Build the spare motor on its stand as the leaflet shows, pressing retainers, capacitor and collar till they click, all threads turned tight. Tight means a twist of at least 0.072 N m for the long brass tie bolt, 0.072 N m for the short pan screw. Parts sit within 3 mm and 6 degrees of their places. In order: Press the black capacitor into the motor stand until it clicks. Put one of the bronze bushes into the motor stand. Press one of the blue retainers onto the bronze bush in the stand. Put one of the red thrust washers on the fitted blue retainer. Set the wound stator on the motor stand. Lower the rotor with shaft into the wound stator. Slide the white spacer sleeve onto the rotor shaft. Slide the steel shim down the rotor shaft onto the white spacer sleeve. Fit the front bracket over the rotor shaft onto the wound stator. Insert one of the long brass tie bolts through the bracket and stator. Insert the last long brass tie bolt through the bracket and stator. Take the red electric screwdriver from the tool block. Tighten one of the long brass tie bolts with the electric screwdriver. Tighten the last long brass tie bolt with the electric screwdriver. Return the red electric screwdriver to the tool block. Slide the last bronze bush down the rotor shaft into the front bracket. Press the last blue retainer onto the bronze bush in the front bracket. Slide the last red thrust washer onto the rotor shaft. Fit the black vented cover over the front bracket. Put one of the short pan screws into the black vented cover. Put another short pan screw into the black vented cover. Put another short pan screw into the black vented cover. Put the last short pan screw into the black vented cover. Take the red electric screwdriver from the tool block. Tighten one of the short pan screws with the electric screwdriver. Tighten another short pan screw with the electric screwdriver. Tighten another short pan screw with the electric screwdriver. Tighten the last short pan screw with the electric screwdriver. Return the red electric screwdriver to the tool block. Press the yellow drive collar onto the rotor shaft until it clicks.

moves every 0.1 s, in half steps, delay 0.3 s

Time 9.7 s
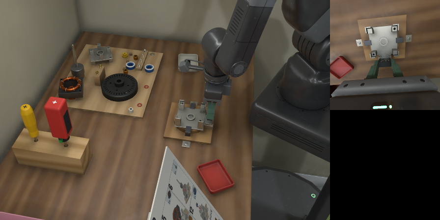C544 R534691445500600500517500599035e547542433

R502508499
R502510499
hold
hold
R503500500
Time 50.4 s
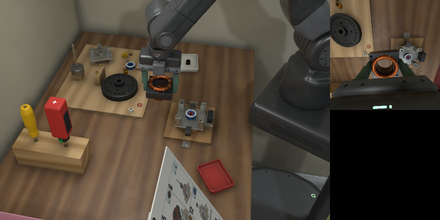C544 R502678453499600500599501488074e549539445

R551536485
R523534494
R507518500
R504502502
hold
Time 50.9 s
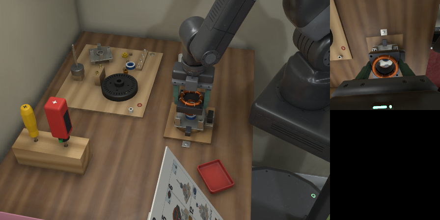C544 R519687448499600500599501483074e548540439

hold
R500502500
R500508500
R501506502
R503502500
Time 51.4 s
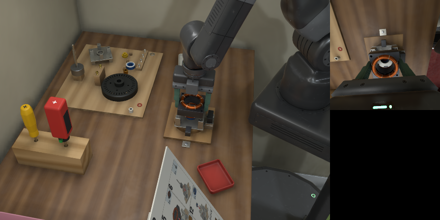C544 R520688448500600500599500483074e546541439

R503502500
R503502500
hold
hold
R503494500
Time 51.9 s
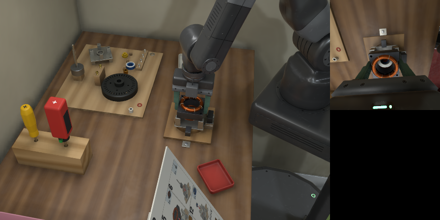C544 R519690448499600501599501483074e544543438

R503488500
R501488502
hold
R501494502
hold
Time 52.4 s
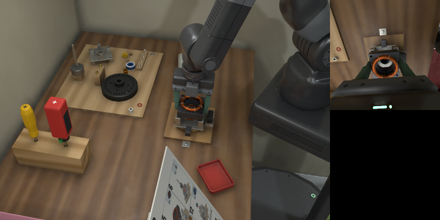C544 R520689448500600500599500483074e545542438

hold
R503500500
R503504500
R503504500
R501502502
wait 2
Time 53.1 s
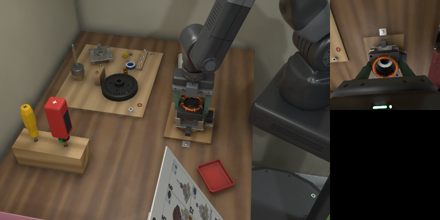C544 R520690448500600500599500483074e544543438

hold
R503498500
R503504500500500500510
R503502500500500500506
hold
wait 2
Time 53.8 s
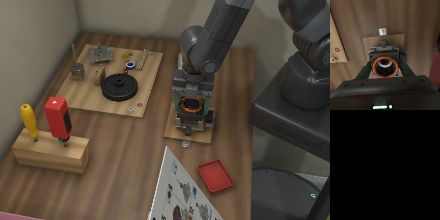C544 R520691448500600500599500483074e543543438

R501500502
R501494502
R501468502
R500442503
R482426513
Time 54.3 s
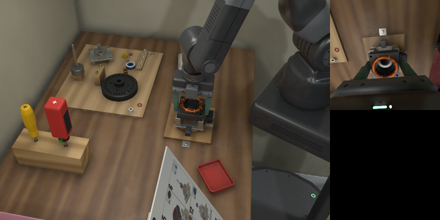C544 R520691448500600500599500483080e543543438

R459424522500498500460
R434446535500486500460
R418472544500472500460
R410486550502468499460
R407488552502472499472
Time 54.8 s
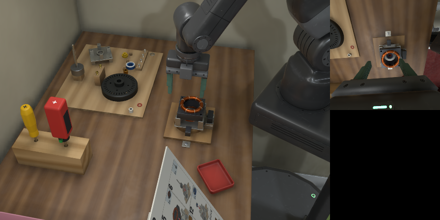C544 R511674452499600500599501488069e557535445

R407488552500476500500
R407488549500476500500
R409488548501474502500
R410488550501476502500
R408488551501476502500
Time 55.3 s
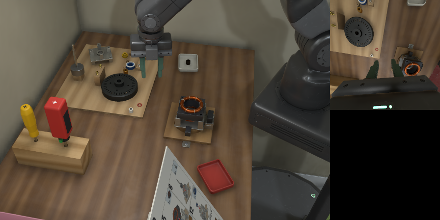C544 R485670466501600500599499514020e544542452

R408488551500476500500
R410488550500476500500
R410488550501476502500
R410486550500474503500
R410486550500474503500
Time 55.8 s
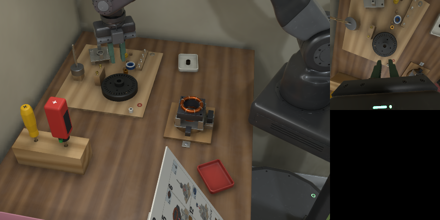C544 R459667480501600500593499537020e530552459

R410488550501470502500
R413488547500468500500
R428490540500480500500
R448494530501492502500
R474496516
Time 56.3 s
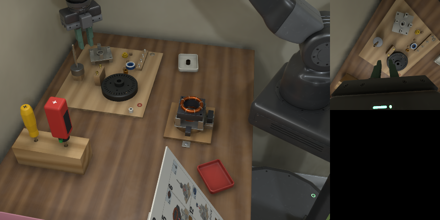C544 R434664493501600500579500561020e515570466

R493496505
hold
hold
hold
hold
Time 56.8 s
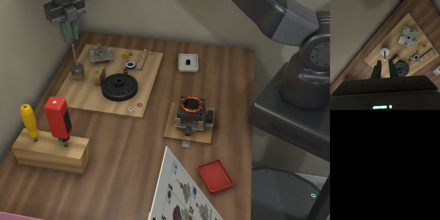C544 R426664497500600500577500564020e510577468

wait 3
R504522499500490500500
R503546500500482500500
R503562500
R503562500498496501500
R503550500
R503530500
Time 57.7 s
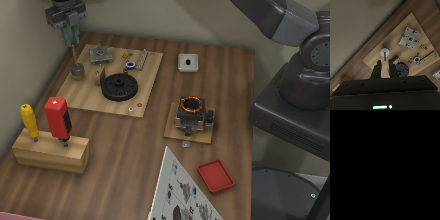C544 R426671497501600500572499570020e508580468

R503514500
hold
hold
R503496500501500502480
hold
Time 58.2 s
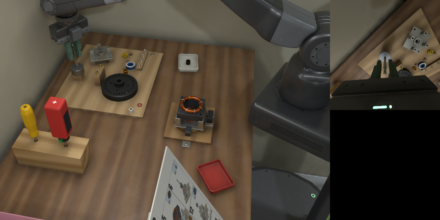C544 R426681497500600500571500570020e506584469

R503498500500500500500
R503498500
hold
hold
hold
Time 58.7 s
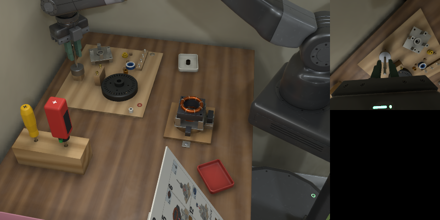C544 R426681497500600500571500570008e506584469

hold
R503472500
R504442499
R511416495
R525408487
R553424474500496500500
R580450460500490500500
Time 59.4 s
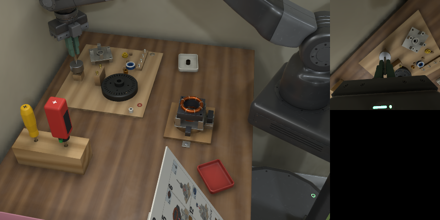C544 R427673497500600500571500570007e509578468

R594470452500488500500
R599480449500488500500
R599486449499490498500
R600486451499490498500
R599486449500488500500
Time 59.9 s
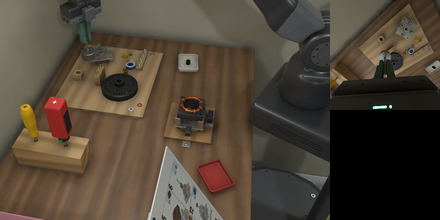C544 R445659487499600500566500575007e526556462

R599486449500488500500
R599486449499490498500
R598486452499490498500
R597486450500490500500
R599484449500490500500
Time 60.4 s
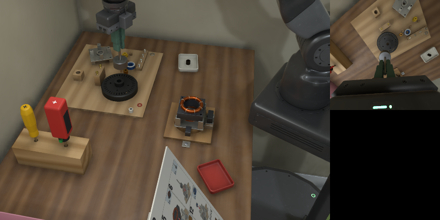C544 R472656473499600500558500582007e546540455

R599486449499490498500
R597486450499488498500
R597488450500488500500
R595494451500488500500
R581522459499490498500
